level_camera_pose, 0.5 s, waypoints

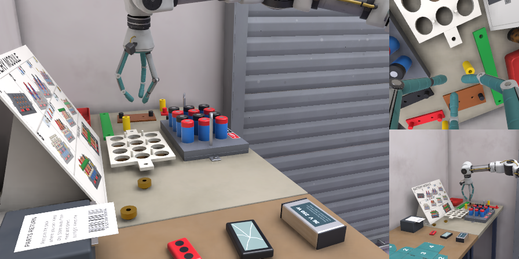R -165 213 949, -9 97 22, -80 -21 57, 29, tips 0 -21 199, 18 11 200, -18 10 200. Base. Camera 320, 0 31 95, 100 1 0
R459553487491597522420479557029t500500500i500500500m500500500 B500500500

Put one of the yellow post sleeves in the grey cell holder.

R450559489488595529421473555030t500500501
